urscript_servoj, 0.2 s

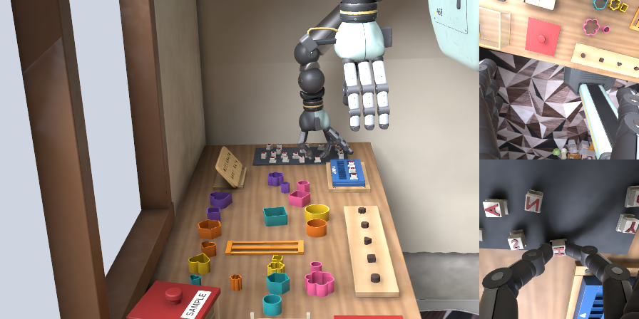R joints 43 79 -82 98 -56 -13 -76, 334 -498 26, -6 -1 -100, -100 0 6, 11, tips 0 -15 145, 23 97 133, 0 14 146, -23 97 134. L joints -14 135 16 125 -60 32 -124, 417 356 409, 0 0 -100, 0 -100 0, 126, tips 0 76 145, 23 -74 147, 0 -74 147, -23 -74 147. Torso joints 801. Base. Camera 688 1465 726, -6 -94 -33, -100 8 -5
servoj([0.7562, 1.3799, -1.4372, 1.7085, -0.9780, -0.2192, -1.3181]) # right
rq_move(233) # right
set_thumb([0.000, -0.015, 0.145]) # right
set_index([0.023, 0.097, 0.133]) # right
set_middle([0.000, 0.014, 0.146]) # right
set_ring([-0.023, 0.097, 0.134]) # right
servoj([-0.2444, 2.3481, 0.2764, 2.1801, -1.0425, 0.5619, -2.1662]) # left
rq_move(0) # left
set_thumb([0.000, 0.076, 0.145]) # left
set_index([0.023, -0.074, 0.147]) # left
set_middle([0.000, -0.074, 0.147]) # left
set_ring([-0.023, -0.074, 0.147]) # left
set_torso([0.801])
set_base([0.000, 0.000, 0.0000])

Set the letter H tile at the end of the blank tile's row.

servoj([0.7669, 1.4004, -1.4261, 1.7370, -1.0007, -0.2176, -1.3062]) # right
rq_move(255) # right
set_thumb([0.000, -0.011, 0.143]) # right
set_index([0.023, 0.090, 0.139]) # right
set_middle([0.000, 0.009, 0.144]) # right
set_ring([-0.023, 0.094, 0.136]) # right
set_base([0.000, 0.000, -0.0002])
